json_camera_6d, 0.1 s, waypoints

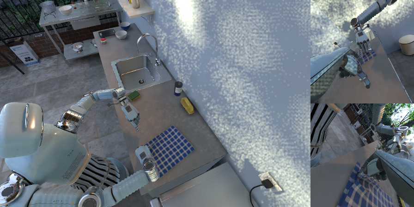R -79 337 940, 24 48 84, -58 -63 52, 0, tips 18 78 127, 19 92 127, 7 68 81, -9 62 67, -21 61 58. L -155 150 991, 0 63 78, -63 -61 49, 49, tips 16 -38 127, 16 -139 127, 7 -69 82, -9 -63 72, -20 -61 63. Camera 1885, -3 -60 -80
{"right": {"position": [-0.079, 0.337, 0.940], "rotation": [-0.780, 0.614, -0.123, -0.576, -0.627, 0.523], "gripper": 0.000, "thumb": [0.018, 0.078, 0.127], "index": [0.019, 0.092, 0.127], "middle": [0.007, 0.068, 0.081], "ring": [-0.009, 0.062, 0.067], "little": [-0.021, 0.061, 0.058]}, "left": {"position": [-0.155, 0.150, 0.991], "rotation": [-0.780, 0.486, -0.393, -0.625, -0.609, 0.489], "gripper": 0.049, "thumb": [0.016, -0.038, 0.127], "index": [0.016, -0.139, 0.127], "middle": [0.007, -0.069, 0.082], "ring": [-0.009, -0.063, 0.072], "little": [-0.020, -0.061, 0.063]}}

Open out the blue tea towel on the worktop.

{"right": {"position": [-0.079, 0.335, 0.941], "rotation": [-0.776, 0.620, -0.118, -0.577, -0.621, 0.530], "gripper": 0.000, "thumb": [0.018, 0.102, 0.115], "index": [0.023, 0.068, 0.116], "middle": [0.007, 0.067, 0.077], "ring": [-0.010, 0.061, 0.061], "little": [-0.020, 0.061, 0.053]}, "left": {"position": [-0.155, 0.150, 0.991], "rotation": [-0.777, 0.490, -0.395, -0.629, -0.606, 0.487], "gripper": 0.050, "thumb": [0.016, -0.038, 0.127], "index": [0.016, -0.140, 0.127], "middle": [0.007, -0.069, 0.081], "ring": [-0.009, -0.063, 0.071], "little": [-0.020, -0.061, 0.061]}}
